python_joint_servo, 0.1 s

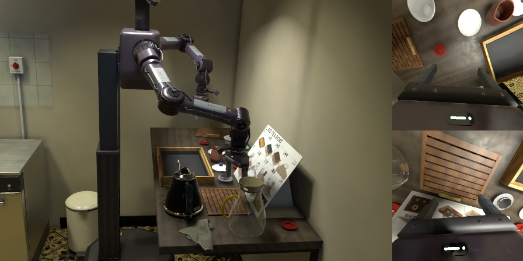R joints 27 59 -32 70 -77 -26 61, 454 -476 950, 2 -1 -100, -37 93 -2, 100. L joints 92 41 -111 115 -71 -8 -48, 393 145 1051, 0 0 -100, -52 -86 0, 100. Torso joints 928. Base. Camera 36 -1910 1640, 15 94 -31, 99 -14 6
right.servo_j([0.473, 1.023, -0.564, 1.217, -1.338, -0.450, 1.057])
right.gripper.move(0.100)
left.servo_j([1.598, 0.711, -1.935, 2.012, -1.245, -0.133, -0.838])
left.gripper.move(0.100)
torso.move(0.928)
base.move(0.000, 0.000, 0.000)

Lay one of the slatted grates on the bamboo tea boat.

right.servo_j([0.591, 0.912, -0.570, 0.974, -1.336, -0.504, 1.164])
left.servo_j([1.598, 0.712, -1.935, 2.013, -1.245, -0.133, -0.838])
